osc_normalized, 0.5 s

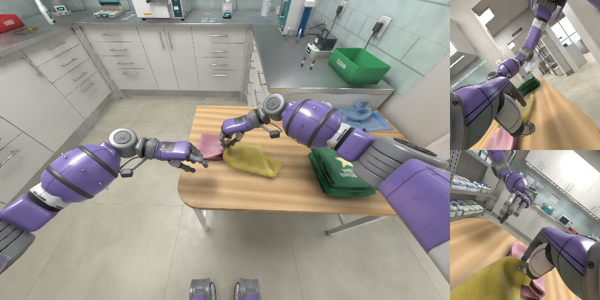R 537 -6 867, 0 28 -96, 0 96 28, 0, tips 15 39 123, 17 56 125, 7 45 63, -10 43 56. L 425 88 881, -1 -56 -83, 0 83 -56, 25, tips 15 -19 124, 15 -74 125, 7 -44 75, -10 -40 66. Base. Head 0 52. Camera 161 0 1309, 62 0 -78, 0 -100 0

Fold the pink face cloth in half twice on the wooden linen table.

[-0.034, -0.006, -0.119, -0.017, 0.001, -0.001, 1.00, 0.000, 0.000, 0.000, 0.001, 0.000, 0.006, 0.000, 0.000, 0.000, 0.000, 0.000, 0.000, 0.000, 0.000, 0.000, 0.000, 0.000, 0.000, 0.49, 0.000, 0.000, 0.000, 0.000, 0.000, 0.000, 0.000, 0.000, 0.000, 0.000, 0.000, 0.000, 0.000, 0.000, 0.000, 0.000, 0.000]
